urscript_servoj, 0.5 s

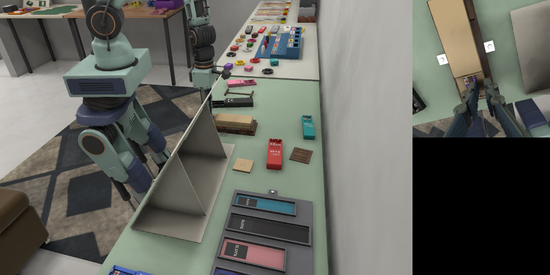R joints -13 34 -19 138 49 14 -42, 341 -27 59, 0 1 -100, -17 -99 -1, 13. Torso joints 417. Base. Camera 472 -951 588, -13 82 -56, 99 11 -6
servoj([-0.2190, 0.5901, -0.3312, 2.4132, 0.8624, 0.2481, -0.7344])
rq_move(230)
set_torso([0.417])
set_base([0.000, 0.000, 0.0000])

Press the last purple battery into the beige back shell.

servoj([-0.2367, 0.5872, -0.3472, 2.4149, 0.8514, 0.2539, -0.7200])
set_base([0.000, 0.000, -0.0001])
